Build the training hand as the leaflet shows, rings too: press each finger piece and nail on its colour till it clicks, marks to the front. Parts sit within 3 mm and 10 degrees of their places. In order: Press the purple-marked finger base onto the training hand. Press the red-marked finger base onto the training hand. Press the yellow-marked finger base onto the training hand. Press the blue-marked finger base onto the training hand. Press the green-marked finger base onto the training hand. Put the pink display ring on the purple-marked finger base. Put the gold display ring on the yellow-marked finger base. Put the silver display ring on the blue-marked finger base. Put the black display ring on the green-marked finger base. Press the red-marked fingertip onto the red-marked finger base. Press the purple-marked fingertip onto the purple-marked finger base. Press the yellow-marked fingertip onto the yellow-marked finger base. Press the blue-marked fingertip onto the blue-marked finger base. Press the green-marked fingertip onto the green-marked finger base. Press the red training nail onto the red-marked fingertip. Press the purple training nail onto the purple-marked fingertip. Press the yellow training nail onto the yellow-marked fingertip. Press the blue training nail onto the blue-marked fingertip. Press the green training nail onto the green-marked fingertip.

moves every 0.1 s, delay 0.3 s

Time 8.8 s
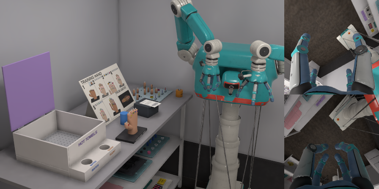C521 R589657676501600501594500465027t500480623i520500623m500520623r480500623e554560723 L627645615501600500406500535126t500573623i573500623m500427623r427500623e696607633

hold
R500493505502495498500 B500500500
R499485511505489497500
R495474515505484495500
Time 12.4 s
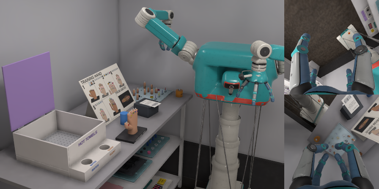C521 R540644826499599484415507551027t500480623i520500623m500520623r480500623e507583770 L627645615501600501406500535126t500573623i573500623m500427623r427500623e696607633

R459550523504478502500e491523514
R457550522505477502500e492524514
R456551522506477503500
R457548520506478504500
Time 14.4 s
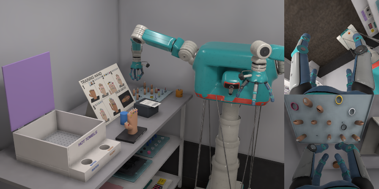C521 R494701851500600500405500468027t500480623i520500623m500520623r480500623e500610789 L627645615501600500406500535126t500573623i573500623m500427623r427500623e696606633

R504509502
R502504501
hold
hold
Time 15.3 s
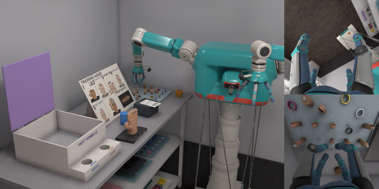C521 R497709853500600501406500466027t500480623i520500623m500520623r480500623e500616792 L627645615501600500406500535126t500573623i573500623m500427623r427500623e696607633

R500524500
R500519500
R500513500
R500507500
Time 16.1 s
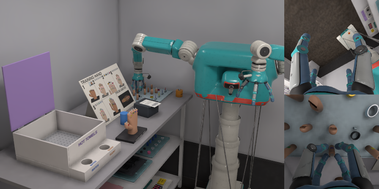C521 R496723852500600500406500466027t500480623i520500623m500520623r480500623e501625795 L627645615501600500406500535126t500573623i573500623m500427623r427500623e696607633

Rt500505500i495500500m500495500r505500500
hold
Rt500505500i495500500m500495500r505500500
Rt500505500i494500500m500494500r506500500
Rt500505500i494500500m500494500r506500500
Rt500505500i494500500m500494500r506500500
Rt500502499i497500499m500497499r503500499
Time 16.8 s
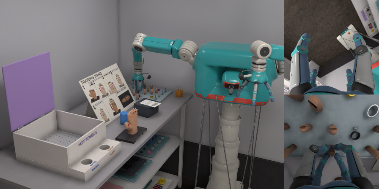C521 R497723852500600500406500466018t500484623i516500623m500516623r484500623e501625795 L627645615501600500406500535126t500573623i573500623m500427623r427500623e696607633

Rt500508495i489500493m500488493r512500493
Rt500514491i480500487m500479486r521500486
Rt500517489i476500483m500474482r525500482
R500495500t500516490i477500485m500476484r524500484
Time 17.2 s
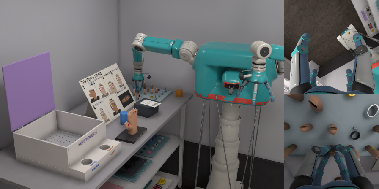C521 R496723852500600500406500466013t500487624i513500625m500514625r486500625e501625795 L627645615501600500406500535126t500573623i573500623m500427623r427500623e696607633

R501488501
R501478501
R500470500
R500462498
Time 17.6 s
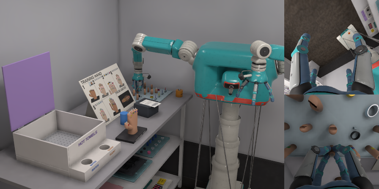C521 R496723852500600500406500466010t500489623i512500623m500512623r488500623e501624795 L627645615501600500406500535126t500573623i573500623m500427623r427500623e696607633

R501455495
R501456483500499500500
R500466466e499461470
R500475454
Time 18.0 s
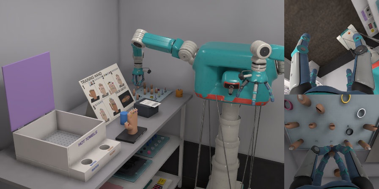C521 R496710852500600500406500466010t500489622i512500623m500512623r488500623e500616792 L627645615501600500406500535126t500573623i573500623m500427623r427500623e696607633

R500480449
R500483448
R501484449
R501484449
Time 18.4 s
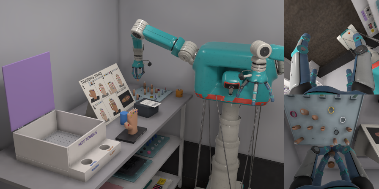C521 R497695839500600500406500465010t500489623i512500623m500512623r488500623e500599780 L627645615501600500406500535126t500573623i573500623m500427623r427500623e696607633

R500483449
R500483449
R500484449e518478462
R501484449499499499500e521481460
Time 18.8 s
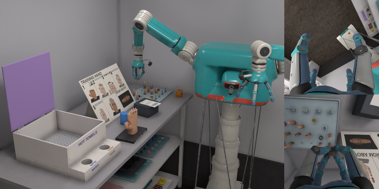C521 R497688816499600500406500465010t500489623i512500623m500512623r488500623e505584764 L627645615501600500406500535126t500573623i573500623m500427623r427500623e696607633

R501483449e522485458
R500483449e525489455
R500483449e528492455
R501484449e530495455
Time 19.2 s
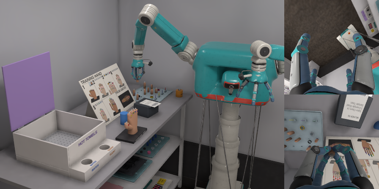C521 R497682796500600500406500465010t500489623i512500623m500512623r488500623e513574746 L627645615501600500406500535126t500573623i573500623m500427623r427500623e696607633

R501484448e533498456
R501484449e535501459
R501483449e537503462
R501483449e538505466
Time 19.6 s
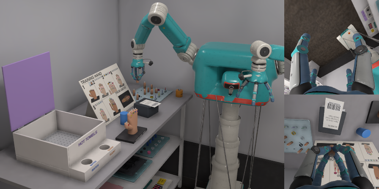C521 R497675770500600500406500465010t500489623i512500623m500512623r488500623e526571726 L627645615501600500406500535126t500573623i573500623m500427623r427500623e696607633

R500483449e538507470
R500483449500499499500e536509475
R501483449e534510479
R501486449e530511481
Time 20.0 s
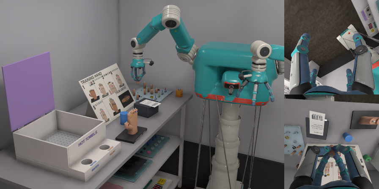C521 R497668747500600500406500465010t500489623i512500623m500512623r488500623e543572709 L627645615501600500406500535126t500573623i573500623m500427623r427500623e696606633

R501490448e525512483
R500501451e517515485
R500516459e507516487
R500526471e497513491
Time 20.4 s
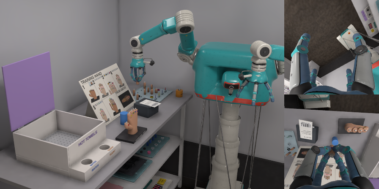C521 R497662724500600501407501464010t500489623i512500623m500512623r488500623e558577699 L627645615501600500406500535126t500573623i573500623m500427623r427500623e696607633

R500529484e493513491
R500525495e493515490
R500518499e495512492
R501510500
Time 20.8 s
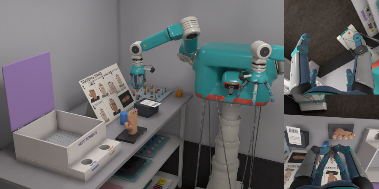C521 R497666707500600501407501464010t500489623i512500623m500512623r488500623e562583693 L627645615501600501406500535126t500573623i573500623m500427623r427500623e696607633

hold
hold
hold
R500499501
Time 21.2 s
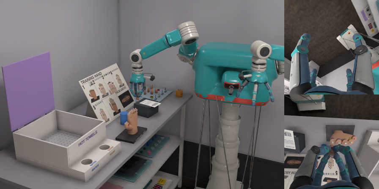C521 R497677704500600500407500464010t500489623i512500623m500512623r488500623e560588690 L627645615501600500406500535126t500573623i573500623m500427623r427500623e696606633

hold
hold
hold
R497502501500494500500e496507497
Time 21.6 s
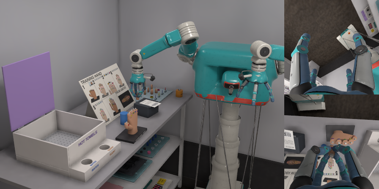C521 R497677704500600500407500464010t500489623i512500623m500512623r488500623e560588690 L627645615501600500406500535126t500573623i573500623m500427623r427500623e696607633

R494506501500489499500e493513493
R493508501500486499500e491512494
R495508500500485499500e493512495
R498509501500486499500e495514494
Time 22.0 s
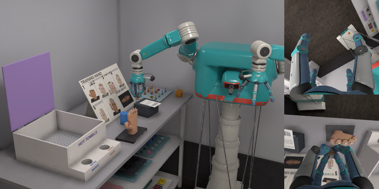C521 R497677704500600500408500461010t500489623i512500623m500512623r488500623e559589689 L627645615501600500406500535126t500573623i573500623m500427623r427500623e696607633

R499509501500487499500e495512495
R499508501500491499500e496510496
R500507501500496500500e498510496
R500503501e500506497
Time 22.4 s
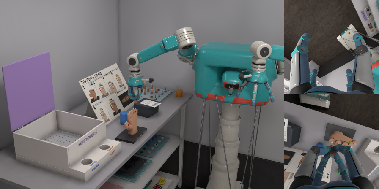C521 R494681704502600501417502444010t500489623i512500623m500512623r488500623e556595686 L627645615501600500406500535126t500573623i573500623m500427623r427500623e696607633

R501500501500499500500
hold
hold
hold
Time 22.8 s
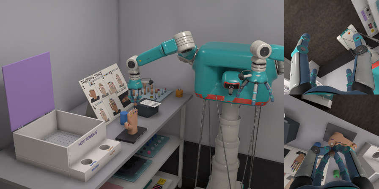C521 R494685704503600501424503435010t500489623i512500623m500512623r488500623e556599685 L627645615501600500406500535126t500573623i573500623m500427623r427500623e696606633

R500500501
R500502501e502508496
R501503501e504512494
R501504501500500501500e503512495
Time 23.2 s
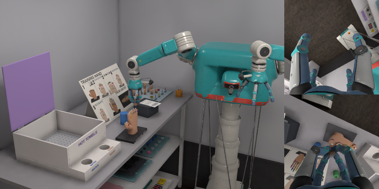C521 R494685704503600501424503435010t500489623i512500623m500512623r488500623e556599685 L627645615501600500406500535126t500573623i573500623m500427623r427500623e696607633

R500504501e502509496
R500504501
R501504501
R501504501
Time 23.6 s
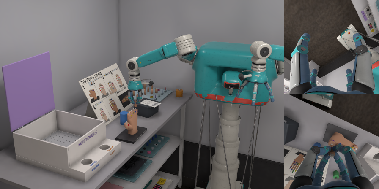C521 R494687704502600501424503435010t500489623i512500623m500512623r488500623e556603683 L627645615501600501406500535126t500573623i573500623m500427623r427500623e696607633

R500504501
R500504501
R501504501
R501504501e499508498
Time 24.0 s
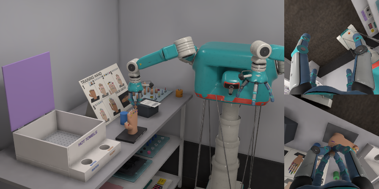C521 R494689704502600501424502435010t500489623i512500623m500512623r488500623e556605682 L627645615501600500406500535126t500573623i573500623m500427623r427500623e696606633

R501504501e501513496
R501504501e502513496
R501505501e501510497
R501507501
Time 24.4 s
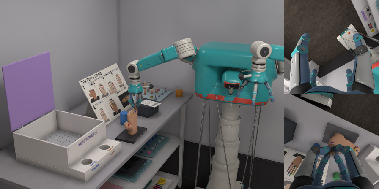C521 R494691704502600501424502435010t500489622i512500623m500512623r488500623e556607682 L627645615501600500406500535126t500573623i573500623m500427623r427500623e696607633

R501508501
R501509501
R501510501
R499499500500500500500
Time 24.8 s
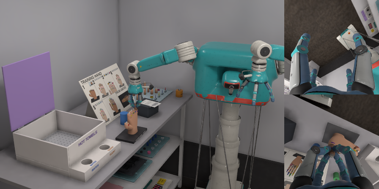C521 R494691704501600501424501435010t500489622i512500622m500512623r488500623e557610680 L628645615500600500406500535126t500573623i573500623m500427623r427500623e696607633

R500499501500500499500
hold
hold
hold
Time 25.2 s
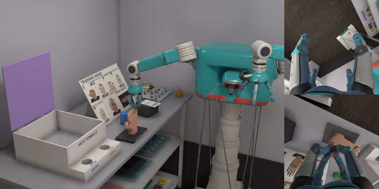C521 R494691704501600501424501435010t500489622i512500622m500512622r488500622e557610680 L628645615500600500406500535126t500573623i573500623m500427623r427500623e696607633

hold
R501497501501500499500
R501494501
R501494501500500500500
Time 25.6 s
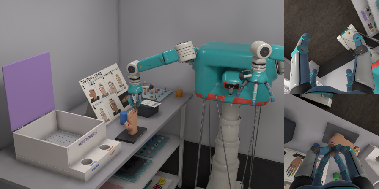C521 R494691704501600501424502435010t500489622i512500622m500512622r488500622e557610680 L627645615501600500406500535126t500573623i573500623m500427623r427500623e696607633

hold
hold
R501498501
hold
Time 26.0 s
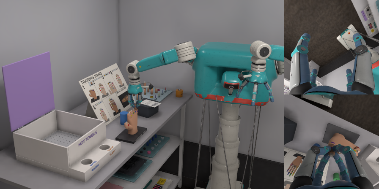C521 R494691704502600502424503435010t500488622i512500623m500512623r488500623e557610680 L627645615501600501406500535126t500573623i573500623m500427623r427500623e696607633

hold
hold
R501498501
hold
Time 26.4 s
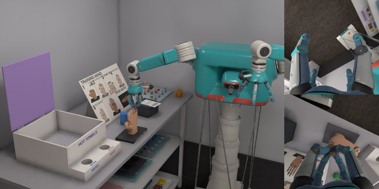C521 R494691704502600502424502435010t500489622i512500623m500512623r488500623e557610680 L627645615501600500406500535126t500573623i573500623m500427623r427500623e696607633

hold
hold
hold
hold
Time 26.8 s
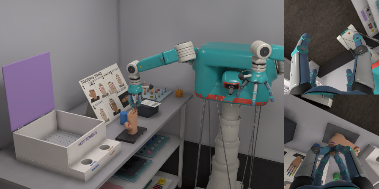C521 R494691704502600502424502435010t500489622i512500623m500512623r488500623e557610680 L627645615501600500406500535126t500573623i573500623m500427623r427500623e696607633

hold
hold
Rt500513492i481500488m500481488r519500488
Rt500505497i492500496m500492496r508500496
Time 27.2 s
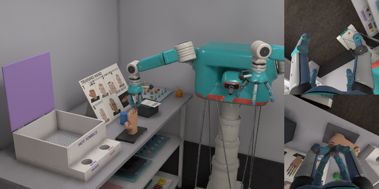C521 R494691704502600502424503435010t500489622i512500623m500512623r488500623e557610680 L627645615501600501406500535126t500573623i573500623m500427623r427500623e696607633

Rt500499500i501500500m500501500r499500500
Rt500498500i502500500m500502500r498500500
Rt500497500i503500500m500503500r497500500
R500499501
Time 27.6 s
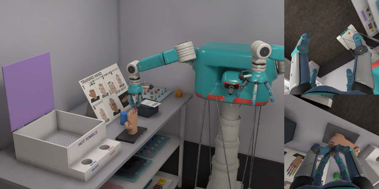C521 R494691704502600502424503435010t500488622i512500623m500512623r488500623e557610680 L627645615501600501406500535126t500573623i573500623m500427623r427500623e696607633

hold
Rt500499500i502500500r499500500
Rt500499500m500501500r499500500
Rt500499500r499500500e498494502
Rt500499500i501500500e494484506
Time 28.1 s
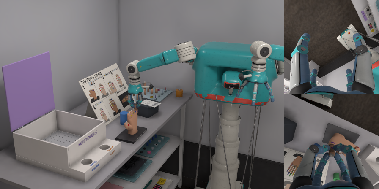C521 R494691704502600502424503435018t500485623i515500623m500516623r484500623e557610680 L627645615501600500406500535126t500573623i573500623m500427623r427500623e696607633

R500497501e494481507
R501490501e500488504
R501480501e506492502
R501471502e508487504
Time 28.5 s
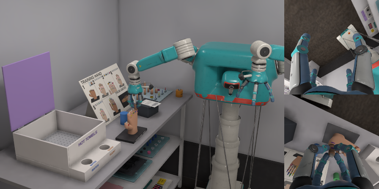C521 R494691704502600502424503435019t500484623i517500623m500517623r483500623e556607682 L627645615501600501406500535126t500573623i573500623m500427623r427500623e696607633

R501465505500499500500e508478508
R504466518500497500500e504473512
R507471533500495500500e501473514
R510482545500493500500e494476515
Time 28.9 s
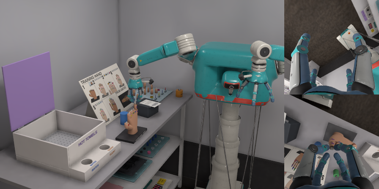C521 R494682705502600502424503435020t500483623i517500623m500517623r483500623e557601683 L627645615501600501406500535126t500573623i573500623m500427623r427500623e696607633

R511492552500492500500
R511497555500492500500
R512498556500491500500
R512498556500490501500e474479524
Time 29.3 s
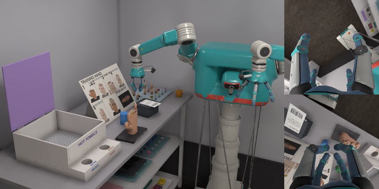C521 R498672720502600501430502428020t500483623i517500623m500517623r483500623e557589689 L627645615501600501406500535126t500573623i573500623m500427623r427500623e696607633

R512498556500490501500e472478529
R512499555500490500500e470481532
R512499555501490500500e470482537
R512498555501489500500
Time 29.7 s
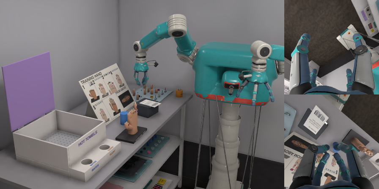C521 R503671744501600501441501420020t500483623i517500623m500517623r483500623e548581698 L627645615501600501406500535126t500573623i573500623m500427623r427500623e696607633

R512498555500489500500
R512498556500489501500
R511498556501489501500e480489551
R512498555501489500500
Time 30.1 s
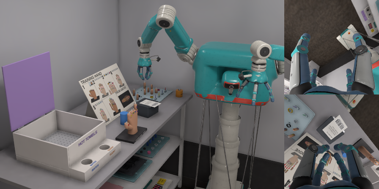C521 R508671767502600501454501411020t500483623i517500623m500517623r483500623e534572715 L627645615501600501406500535126t500573623i573500623m500427623r427500623e696606633

R512498555501489500500
R512498556501489501500
R512499555500489500500e482508544
R512499554500489500500e477518538
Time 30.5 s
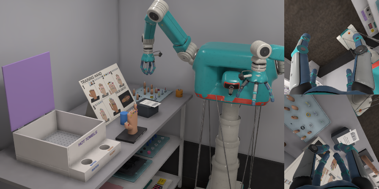C521 R514671791501600500469501405020t500483623i517500623m500517623r483500623e524567737 L627645615501600501406500535126t500573623i573500623m500427623r427500623e696607633

R512500554500489500500e473526535
R512503554501489501500e473532537
R512507555501490501500e474539540
R511514552500490500500e477545542
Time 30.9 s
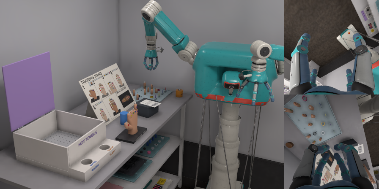C521 R519671815501600500485500401020t500483623i517500623m500517623r483500623e516571756 L627645615501600501406500535126t500573623i573500623m500427623r427500623e696607633

R511522549500490500500e481550543
R509532542500492501500
R508540535500492501500
R506545525501492501500
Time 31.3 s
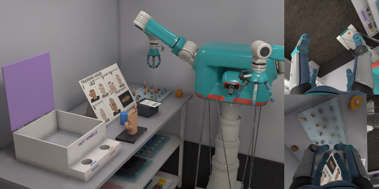C521 R524675838501600500501500400020t500483623i517500623m500517623r483500623e504588774 L627645615501600501406500535126t500573623i573500623m500427623r427500623e696607633

R504546517501494501500
R502542510500496500500
R501535505500497500500
R500524502501498500500
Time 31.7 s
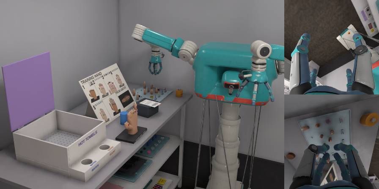C521 R527693852500600500513500401020t500483623i517500623m500517623r483500623e501609790 L627645615501600500406500535126t500573623i573500623m500427623r427500623e696607633

R501515501
R500507501
R500502500
hold
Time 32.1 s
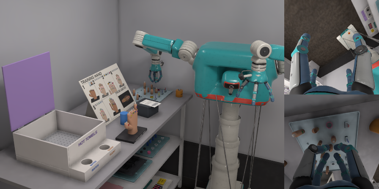C521 R527707854501600500517499401020t500483623i517500623m500517623r483500623e501620795 L627645615501600500406500535126t500573623i573500623m500427623r427500623e696607633

hold
hold
R504506500500501501500t500494500i505500500m500505500r495500500
R507513499500502501500
R506518499500502500500m500505500r495500500
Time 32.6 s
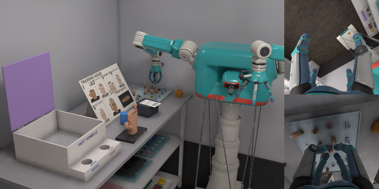C521 R527708854501600500517500401020t500483623i517500623m500517623r483500623e501621796 L627645615501600500406500535126t500573623i573500623m500427623r427500623e696607633

R503520499500502500500
R501521500
R500520500i501500500
R500515500
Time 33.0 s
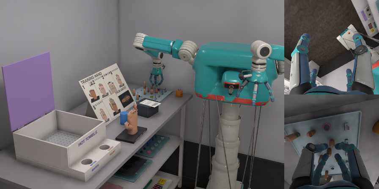C521 R529714854500600500515500401029t500478623i521500623m500521623r479500623e502624797 L627645615501600500406500535126t500573623i573500623m500427623r427500623e696607633

R501510500
R500505501
hold
hold
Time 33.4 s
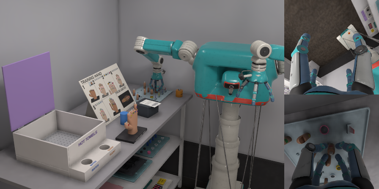C521 R530722854500600500514500401031t500478623i522500623m500522623r478500623e503630799 L627645615501600500406500535126t500573623i573500623m500427623r427500623e696607633

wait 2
Rt500504500i495500500m500495500r505500500
hold
Rm500495500r505500500
Rt500504500i495500500m500495500r505500500
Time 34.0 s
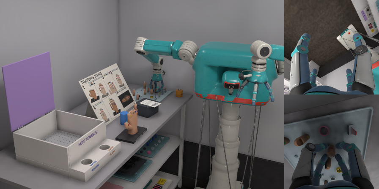C521 R530724854500600500514500401031t500478623i522500623m500522623r478500623e503631799 L627645615501600500406500535126t500573623i573500623m500427623r427500623e696607633

Rt500504500i495500500m500495500r505500500
Ri495500500m500495500r505500500
Rt500504501i495500500m500495500r506500500
Rt500503499i494500497m500494497r506500497
